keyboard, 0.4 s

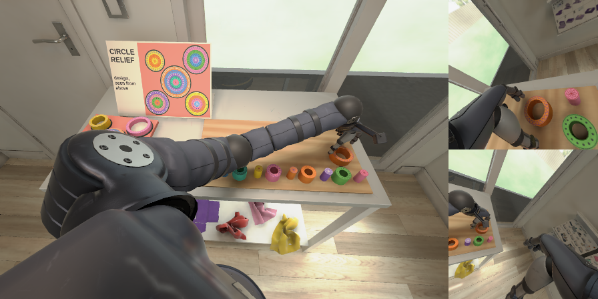R 405 261 143, 0 100 0, 76 0 66, 96, tips 15 -12 123, 21 106 124, 4 106 125, -13 107 122, -28 104 102. L 412 533 437, -1 100 0, -86 -1 -52, 86, tips 15 4 125, 24 -97 126, 6 -97 125, -10 -40 66, -21 -39 59. Base. Head 49 52. Camera 609, 0 79 62, 100 0 0

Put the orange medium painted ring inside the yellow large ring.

L> d17 f2 s6 e1 x1
